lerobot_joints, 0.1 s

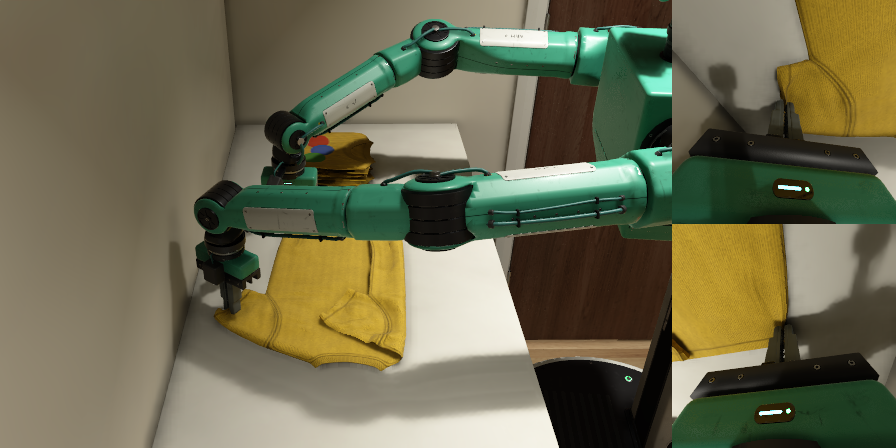R joints 93 3 -115 49 -71 73 -51, 752 -31 14, 0 0 -100, 100 5 0, 3. L joints 89 18 -109 38 -75 77 -101, 811 257 14, 0 0 -100, -87 50 0, 3. Torso joints 554. Base. Camera 492 1264 862, 11 -83 -54, -99 -12 -1
{"right_j1.pos": 92.7, "right_j2.pos": 3.4, "right_j3.pos": -115.1, "right_j4.pos": 48.7, "right_j5.pos": -70.9, "right_j6.pos": 73.1, "right_j7.pos": -51.2, "right_grip.pos": 3, "left_j1.pos": 88.8, "left_j2.pos": 17.6, "left_j3.pos": -108.6, "left_j4.pos": 37.5, "left_j5.pos": -75.5, "left_j6.pos": 77.4, "left_j7.pos": -101.2, "left_grip.pos": 3, "t1.pos": 554.1, "forward.pos": 0.0, "left.pos": 0.0, "turn_left.pos": 0.0}

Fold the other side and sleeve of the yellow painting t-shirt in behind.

{"right_j1.pos": 93.7, "right_j2.pos": 4.7, "right_j3.pos": -115.6, "right_j4.pos": 52.2, "right_j5.pos": -72.1, "right_j6.pos": 71.0, "right_j7.pos": -49.0, "right_grip.pos": 4, "left_j1.pos": 90.3, "left_j2.pos": 20.5, "left_j3.pos": -108.5, "left_j4.pos": 43.1, "left_j5.pos": -76.0, "left_j6.pos": 75.4, "left_j7.pos": -97.7, "left_grip.pos": 5, "t1.pos": 553.7, "forward.pos": 0.1, "left.pos": -0.2, "turn_left.pos": 0.0}
